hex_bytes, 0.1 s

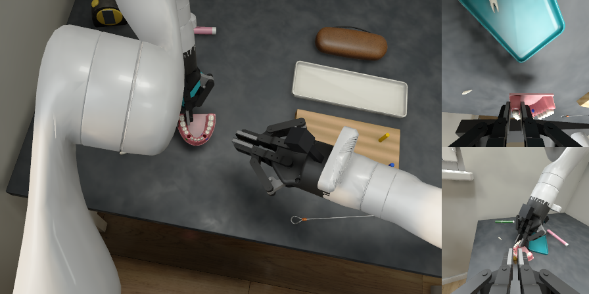R 98 609 218, -80 40 45, 46 -8 89, 6. L -12 710 310, 12 90 -43, 99 -6 14, 15. Camera 794, 8 94 33, 100 -9 0

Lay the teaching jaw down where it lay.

800800800800800800FFF8327FD86481380B82DFFF
